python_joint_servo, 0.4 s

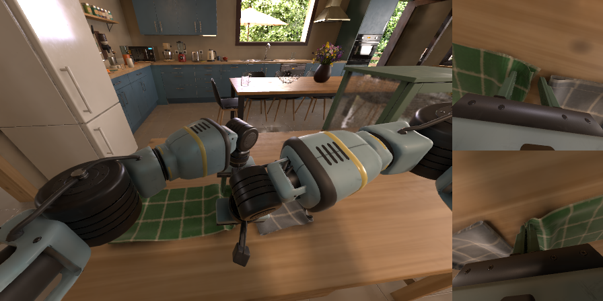R joints 137 27 -107 124 74 -73 102, 459 -66 818, 32 7 -94, 2 100 8, 2. L joints 123 -12 -90 50 86 -95 -120, 575 -79 816, 0 10 -100, -2 -100 -10, 45. Torso joints 297. Base. Head -8 35. Camera 234 -12 1215, 81 -11 -57, -14 -99 0
right.servo_j([2.389, 0.479, -1.862, 2.163, 1.286, -1.275, 1.777])
right.gripper.move(0.002)
left.servo_j([2.143, -0.202, -1.565, 0.868, 1.502, -1.650, -2.098])
left.gripper.move(0.045)
torso.move(0.297)
base.move(0.000, 0.000, 0.000)
head.move(-0.141, 0.610)

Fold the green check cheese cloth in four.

right.servo_j([2.383, 0.477, -1.867, 2.159, 1.284, -1.272, 1.776])
right.gripper.move(0.004)
left.servo_j([2.138, -0.193, -1.570, 0.881, 1.495, -1.649, -2.090])
left.gripper.move(0.035)
head.move(-0.140, 0.612)
